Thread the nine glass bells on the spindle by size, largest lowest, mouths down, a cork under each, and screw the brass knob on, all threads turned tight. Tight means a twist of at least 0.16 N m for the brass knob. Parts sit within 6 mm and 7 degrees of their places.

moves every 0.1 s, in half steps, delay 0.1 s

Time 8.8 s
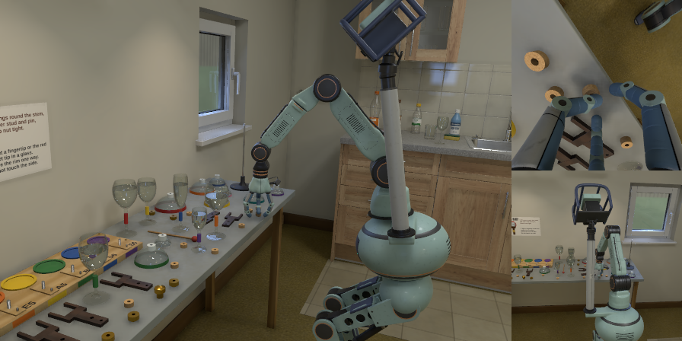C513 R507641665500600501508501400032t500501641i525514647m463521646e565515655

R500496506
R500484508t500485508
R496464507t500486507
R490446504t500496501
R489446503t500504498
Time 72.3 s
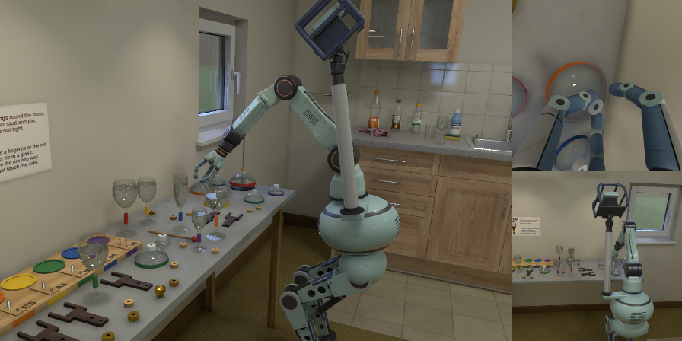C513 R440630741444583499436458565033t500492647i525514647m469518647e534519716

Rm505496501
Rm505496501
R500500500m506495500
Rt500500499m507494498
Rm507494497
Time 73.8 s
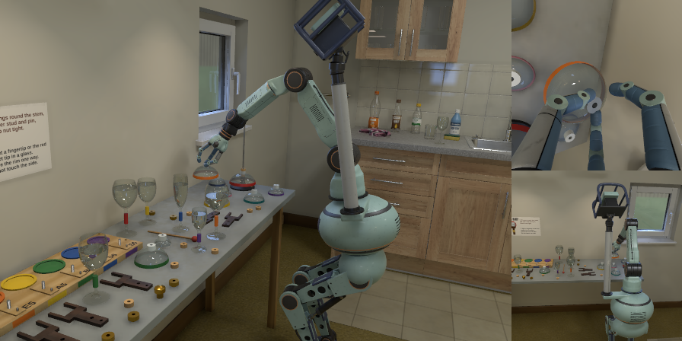C513 R445607742444583495431458559030t500489647i525514647m473514647e544510714

R540404514500478500500
R540404514499478499500
R540404514497478500500
R541404515499478501500t500504499m501502500
R538404515500476500500t500506498
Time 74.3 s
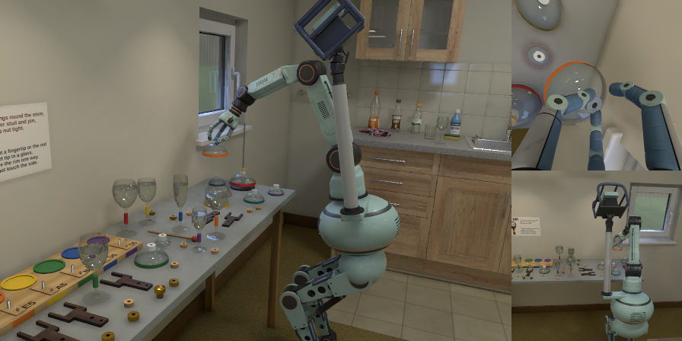C513 R456582746447583483421458545030t500489647i525514647m473514647e557503711

R538402515500476500500t500508498m502503499
R540404517500478500500t500509497m504501498
R541404515500478500500m506498498
R541404515500476500500t500503499m507495497
R548414522499476499500
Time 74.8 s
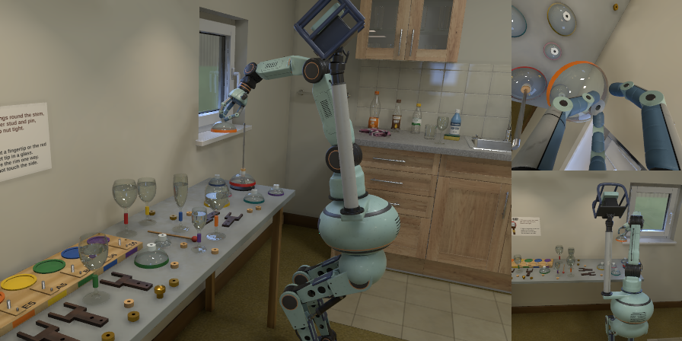C513 R468555750451583473413458527028t500496646i525514647m472519647e563500710

R558428532499476499500
R569454549499474501500
R575484561499474501500
R564516558500478500500
R547542547500482500500
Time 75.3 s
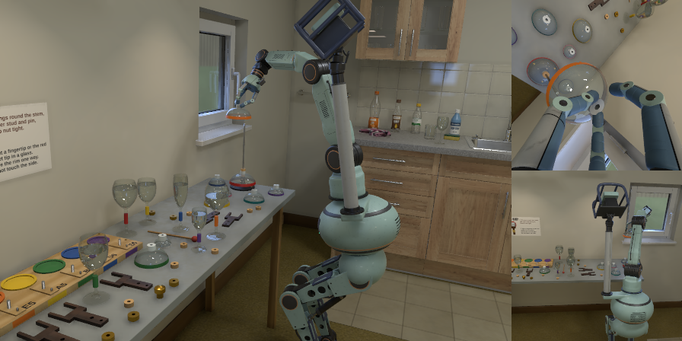C513 R485543761459583462410458507029t500495647i525514647m473518646e564501716

R526558525499490499500
R510562510
R501554501
R500540500
R500522500
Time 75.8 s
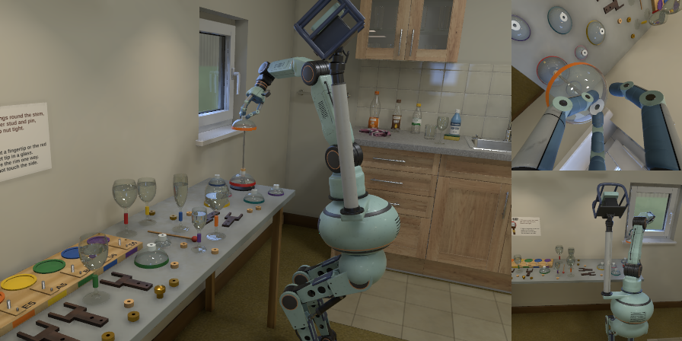C513 R490557765462583459409459501029t500495647i525514647m473518646e563502720

hold
hold
hold
R503500500499498501500
R506502500497498503500
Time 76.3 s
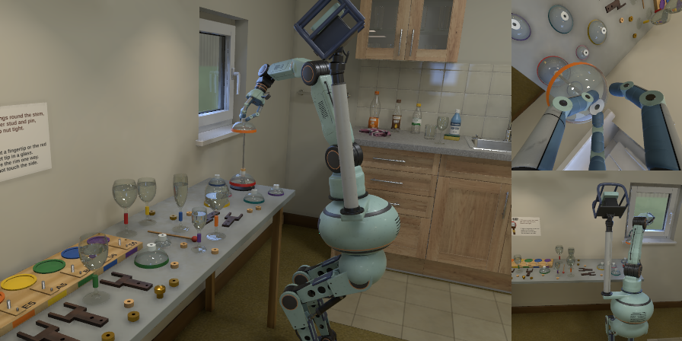C513 R490559765462583459409459501029t500495647i525514647m473518646e563503720

R506506500496498501500
R504508499
R500510500
R500510500
R500512500
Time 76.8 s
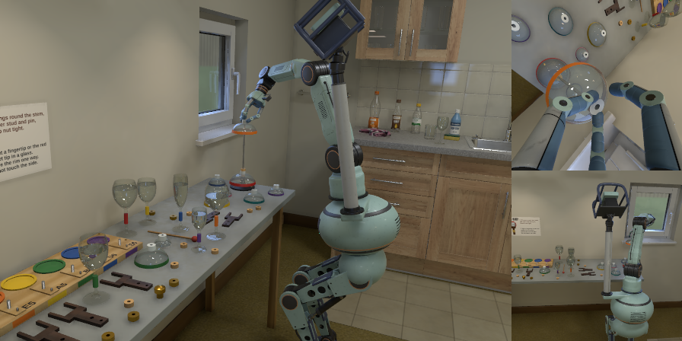C513 R491561765462581457409458501029t500495647i525514647m473518646e563503720

R500512500
R500510500
R500508500
R500506500
hold
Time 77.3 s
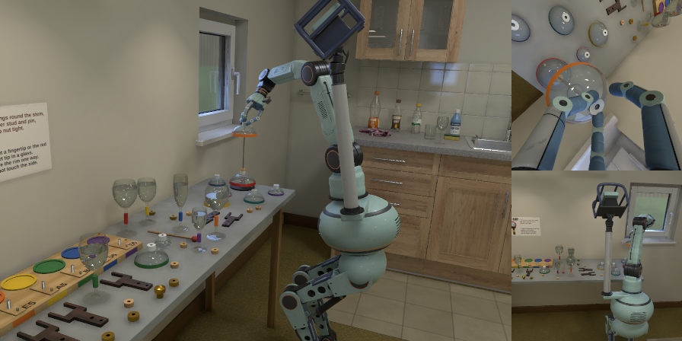C513 R491564765462581457409458501029t500495647i525514647m473518646e563503721

hold
R500502500
R500522500
R500546500
R501564501
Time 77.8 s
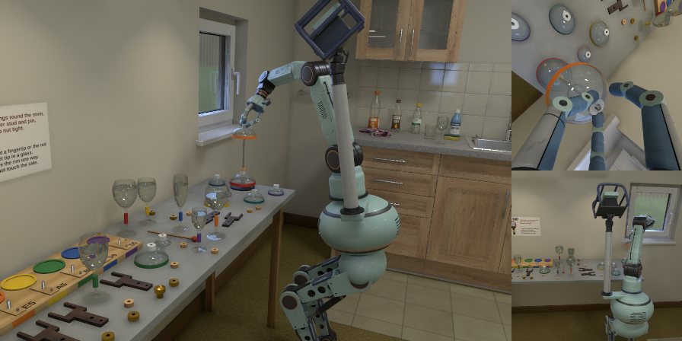C513 R491568765462581457409458501029t500495647i525514647m473518646e563503721

R501572501
R500576500
R500576500
R501574499
R501572499
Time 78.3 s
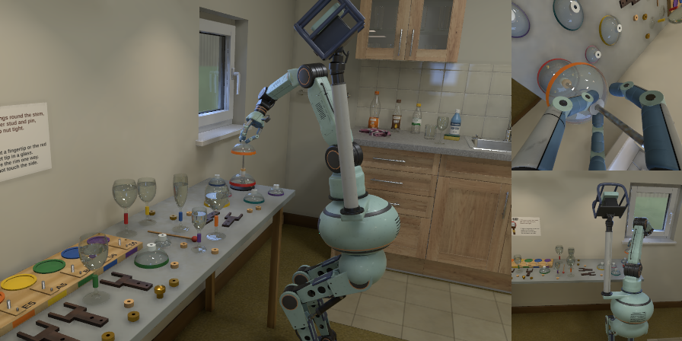C513 R491587765461581456409458501029t500495647i525514647m473518646e560506724

R501574501
R501574501
R500572500
R500568500
R500554500
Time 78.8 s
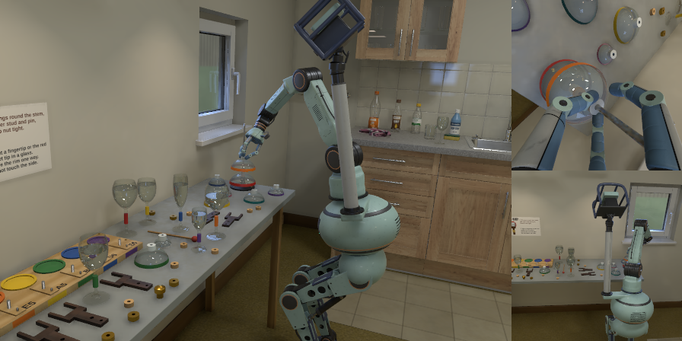C513 R491608765462581456409458501029t500495647i525514647m473518646e555510730

R500538500
R500524500
R501516499
hold
hold
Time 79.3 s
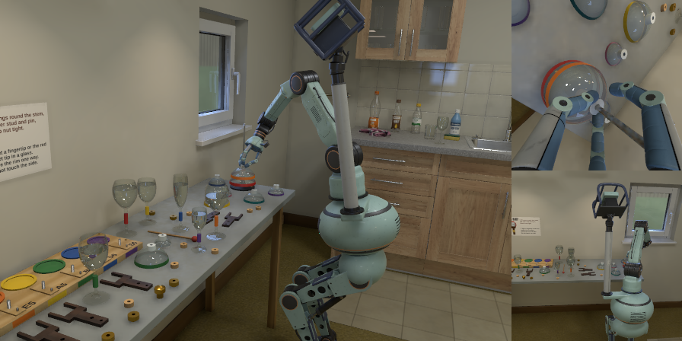C513 R491616765462581456409458501029t500495647i525514647m473518646e553514734

hold
hold
Rt500496500m493504500
Rt500495499
Rm493504500
Rm493504500
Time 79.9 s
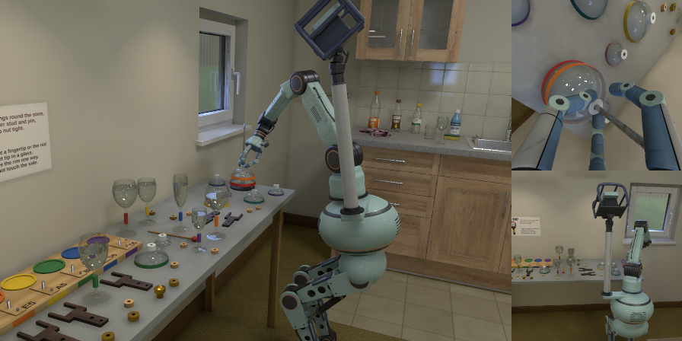C513 R491616765462581457409458501035t500491646i525514647m467521646e553514734

R499502501t500501500m496501500
Rt500502501
R500500500
Rm500499500
hold
hold
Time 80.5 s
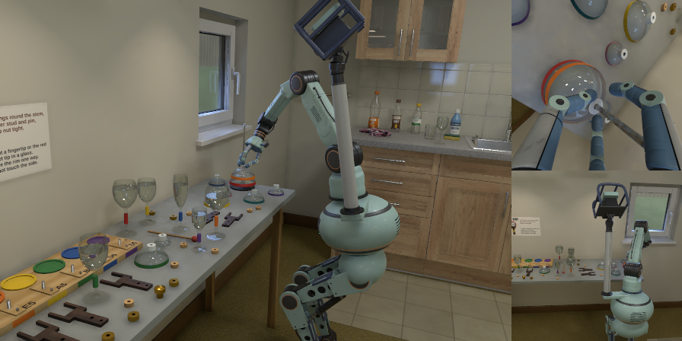C513 R491616765462581457409458501038t500492647i525514647m463522646e553514734

R520486508
R542472514
R559462508503500497500
R566462493507500493500
R555472456516500487500
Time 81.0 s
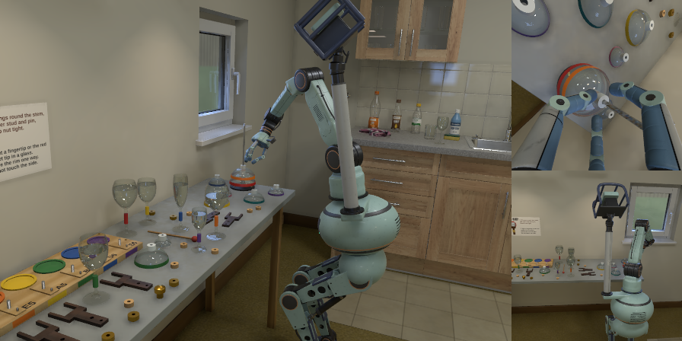C513 R501610767462583458409459501037t500492647i525514647m463522646e557510731

R538488419520500483500
R521502400520498480500
R512510397518498482500
R507516397517496483500
R504518397514496486500
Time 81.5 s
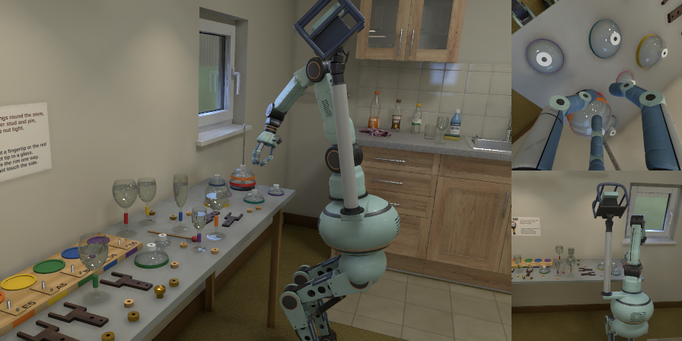C513 R509609745476593473404473494037t500492647i525514647m463522646e567499710

R500520398513494487500
R500524401513492487500
R501526400513490487500
R503528401514490489500
R503532401513488490500
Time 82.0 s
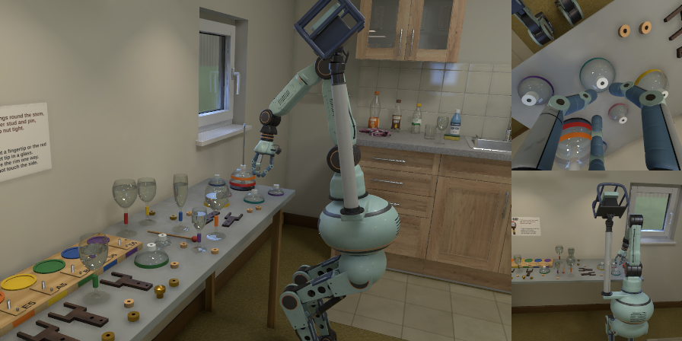C513 R509616718489598485402486484037t500492647i525514647m463522646e573495700

R501534402513486490500
R503536404513484490500
R504536408511484491500
R504530425510486493500
R504522445507490496500
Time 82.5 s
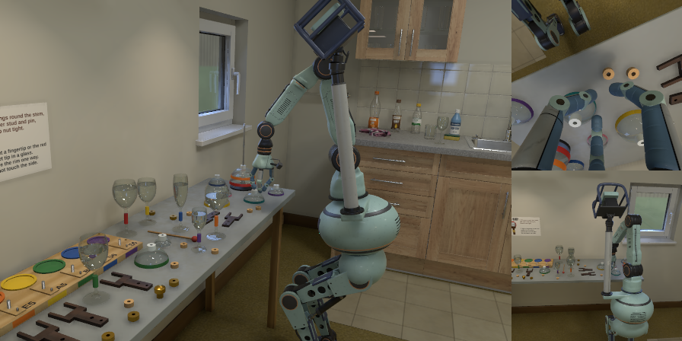C513 R510625692498600498405498470037t500492647i525514647m463522646e568496698

R501512470503494497500
R501504490
hold
hold
R497526494
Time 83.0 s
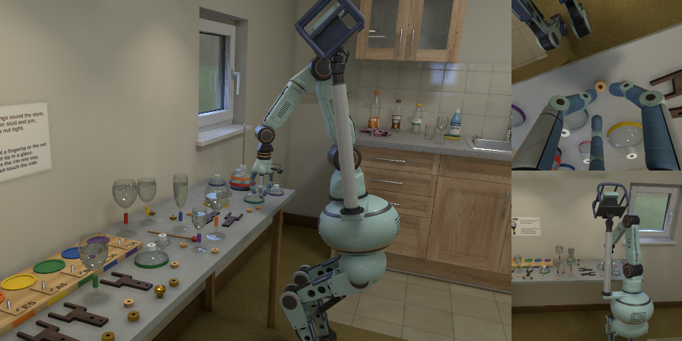C513 R511627687500600500406500466037t500492647i525514647m463522646e564498697

R494550489
R494556489
R497550492
R499540496
R499526499
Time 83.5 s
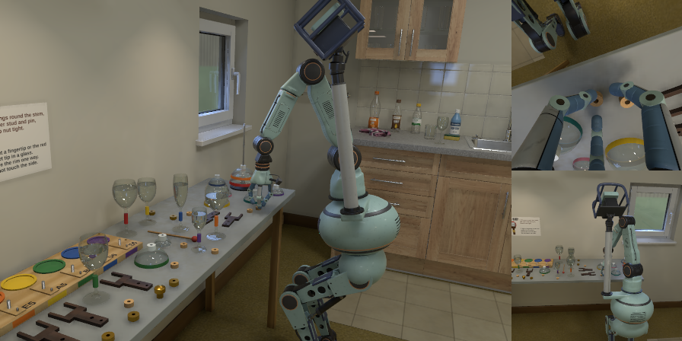C513 R509640685501600500406500466037t500492647i525514647m463522646e553502695

R500512500
R500504500
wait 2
Rm504497501
hold
Rm505497501
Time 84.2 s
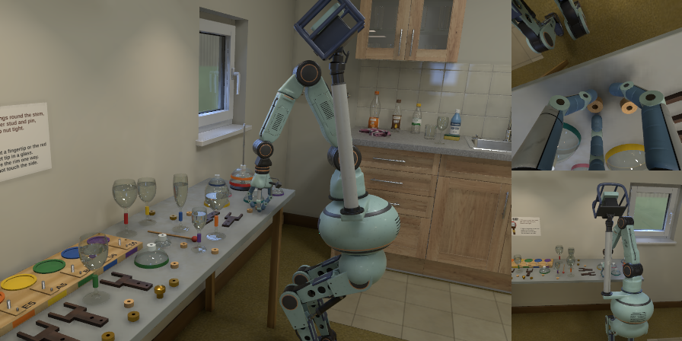C513 R509642685500600500406500466037t500492647i525514647m463521646e550504695

Rm506497500
Rm506497500
Rm506497500
Rm506497500
Rm506496499
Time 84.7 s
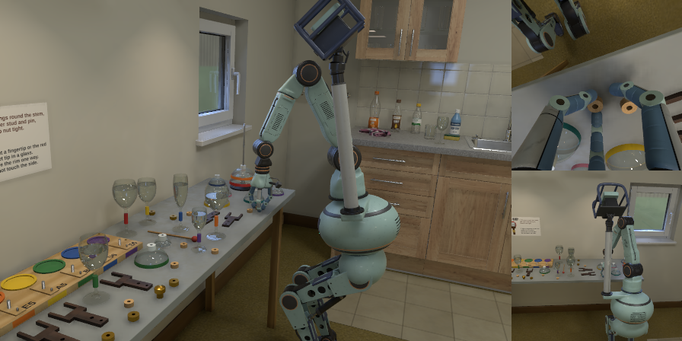C513 R509642685500600500406500466031t500492647i525514647m471517647e550504695

Rt500501499m507495498
Rt500502499m508494497
Rt500503498
Rt500504498m507494497
R500496500t500505498
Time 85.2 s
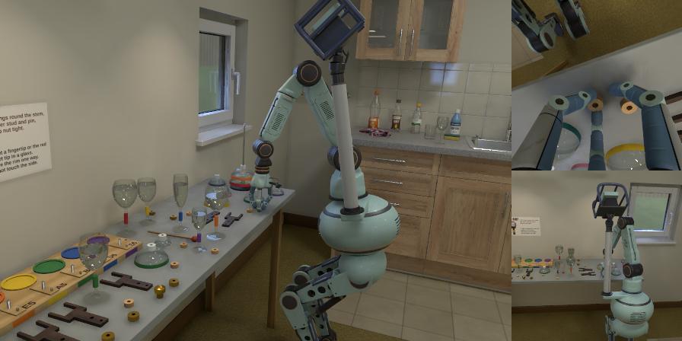C513 R509642685500600500406500466029t500491647i525514647m474515647e550504695

R500474503
R499448504
R496428516500502500500
R492420528500506500500
R486416548500508500500
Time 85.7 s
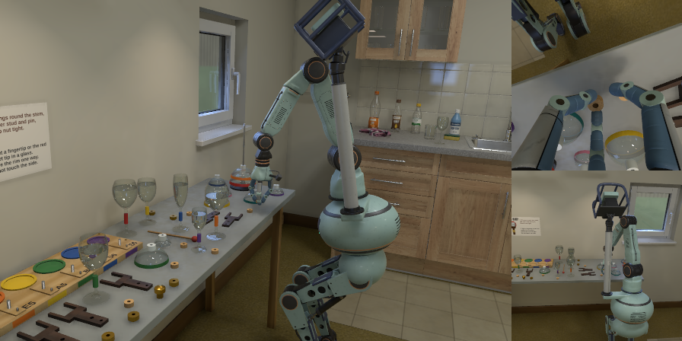C513 R509632686500600500406500467029t500492647i525514647m474515647e559499696

R483416559500510500500
R480418565500512500500
R480420565501512499500
R482420567501510499500
R480418568501510499500
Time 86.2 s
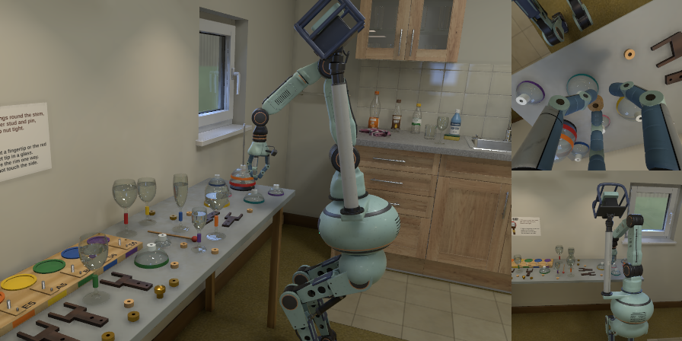C513 R505610702500600499403500476029t500492647i525514647m474515647e574495698

R480418568500510497500
R480420568500512500500
R482422569500512500500
R480422571501512499500
R479424572501510499500
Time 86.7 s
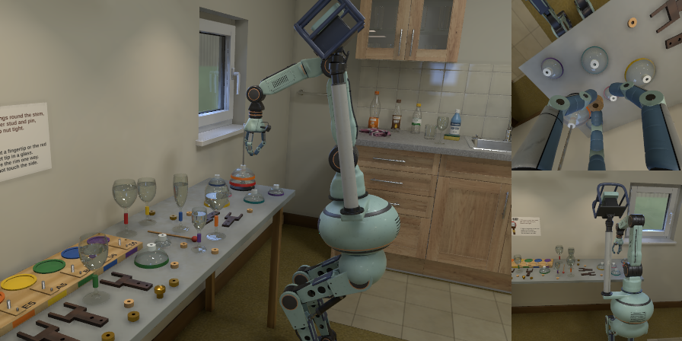C513 R500587720500600499401500486029t500492647i525514647m474515647e578494698

R480428574501510499500
R480426576501512499500
R479426578500512500500
R479430578500510500500
R479434581501510499500
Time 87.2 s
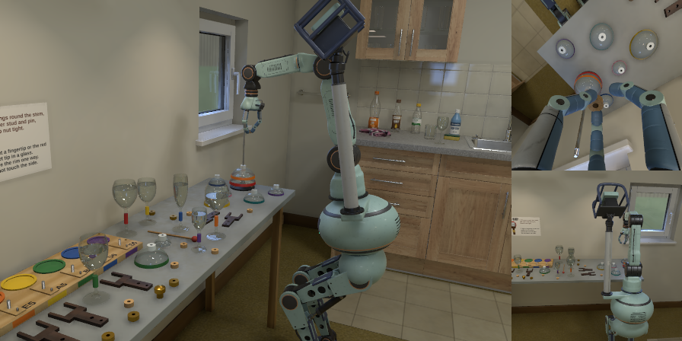C513 R495567740501600498400501496029t500492647i525514647m474515647e571496701

R478450588501502499500
R479472592500492500500
R485508572500488500500
R490532547500488500500
R496526521503492500500
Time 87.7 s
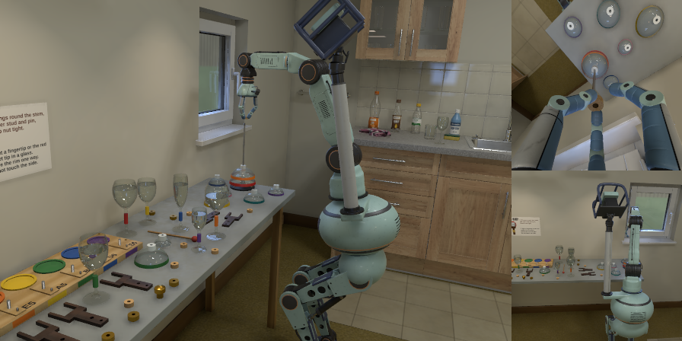C513 R490556762502600498400501495029t500492647i525514647m474515647e559502712

R499512507
hold
hold
R499502499
R499504499
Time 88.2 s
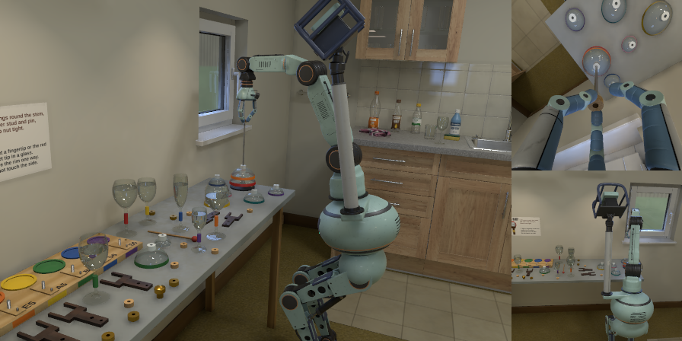C513 R490560765502600499400502492029t500492647i525514647m474515647e557503713

R499506499
R501508499
R501510499
R500510500
R500512500
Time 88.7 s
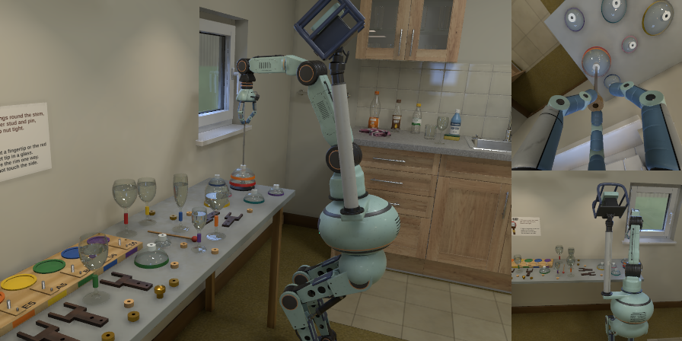C513 R490562765502600499400502492029t500492647i525514647m474515647e558503713

R500512500
R500512500
R500510500
hold
R500500500
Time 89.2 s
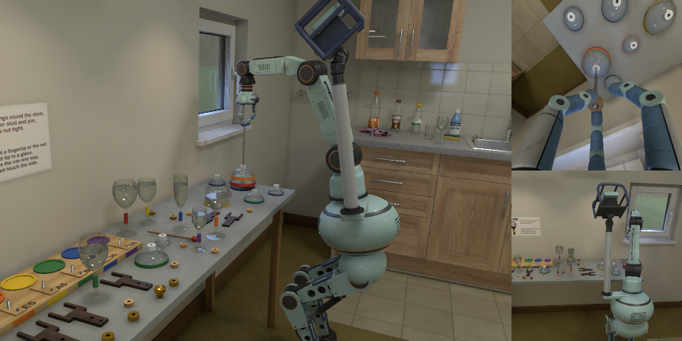C513 R490564765502600499400501492029t500492647i525514647m474515647e558503713

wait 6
R500498500
R499496501
hold
hold
R501504499
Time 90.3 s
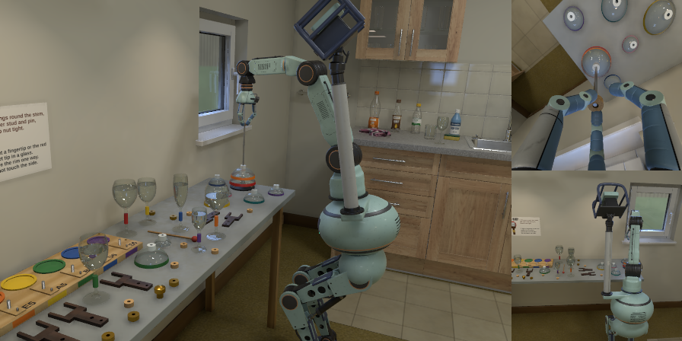C513 R489564765502600499400501492029t500492647i525514647m474515647e557503713

R501508499
hold
hold
hold
R500506503493500507500
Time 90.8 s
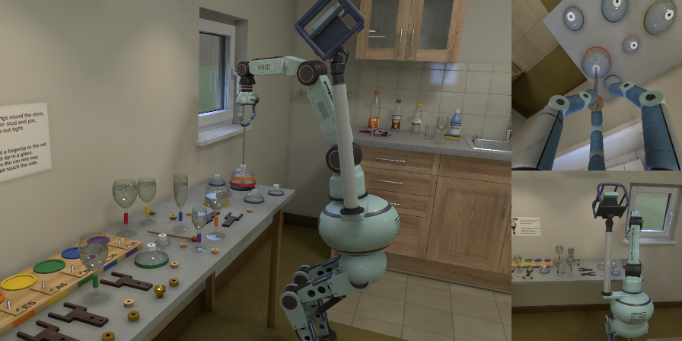C513 R490565765502600499400502492029t500492647i525514647m474515647e558503713

R501516504484500516500
R504522504479500521500
R504526504476500524500
R504528504472500526500
R506528506472500526500
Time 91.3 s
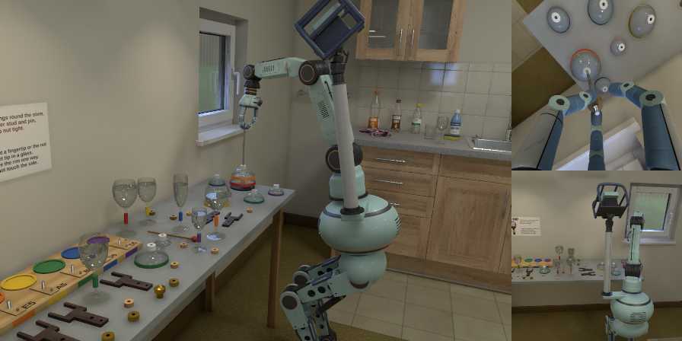C513 R490569765488598485401486493029t500492647i525514647m474515647e560502715

R504528504475500526500
R503530503475500526500
R503538503477500523500t500499500m503502500
R501548504482500518500m504504501
R500562500490500510500m505505501
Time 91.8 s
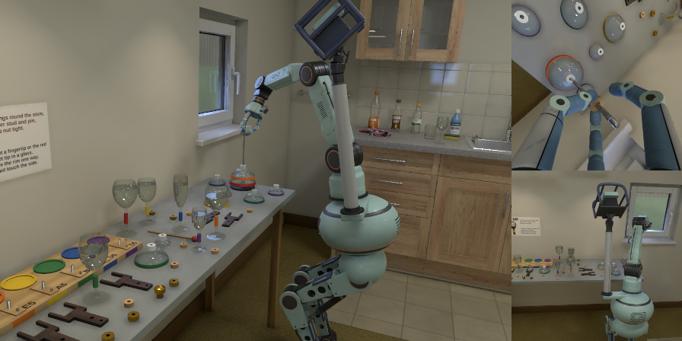C513 R490577766466586462407463499028t500492647i525514647m474513646e561504721

R499574499t500502499m505503500
R499580499t500503499m505499499
R500582500500500500500t500504499m503494498
R500580500
R500578500t500501500m497494499
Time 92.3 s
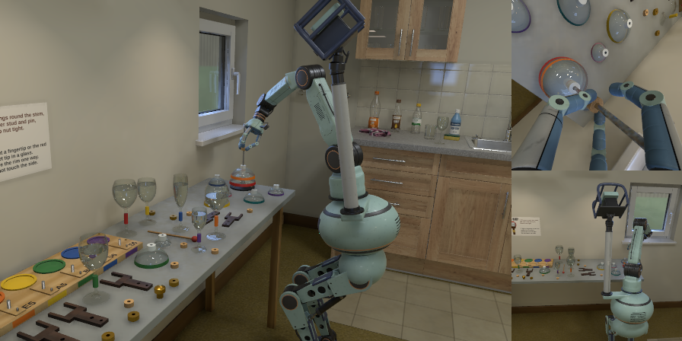C513 R490597766462583458409459500028t500491647i525514647m477518647e557508727

R500560500t500501499m497494498
R500542500t500502498m498493498
R501528501t500503498m500494498
R501518501t500503498m504495499
R501510501t500503499m507499500
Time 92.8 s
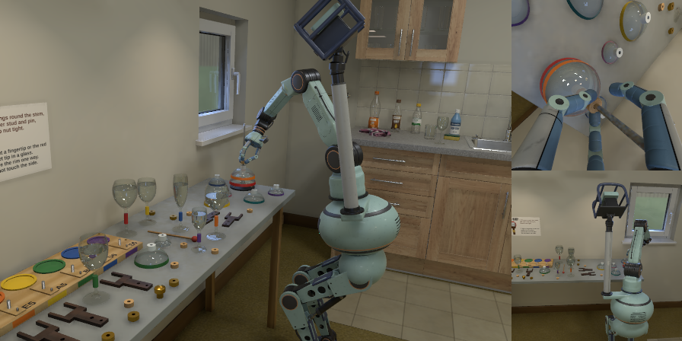C513 R490611766462583458409459500029t500492646i525514647m471512646e554512732

hold
hold
hold
Rt500500501m494503500
Rt500499501
